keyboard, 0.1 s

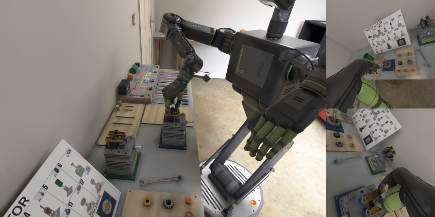R 53 473 685, -1 100 -1, -82 -2 -57, 9, tips 15 30 124, 16 65 125, 6 45 64, -10 42 57, -22 42 52. L 259 313 329, 0 100 0, 90 0 43, 96, tips 15 12 123, 21 -106 124, 4 -106 125, -13 -107 122, -28 -104 102. Base. Camera 652, 1 56 83, 100 -2 0

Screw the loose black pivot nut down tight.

R> r1 q10 x1 middle 0 0 -1 ring 0 0 3 little -1 1 -1
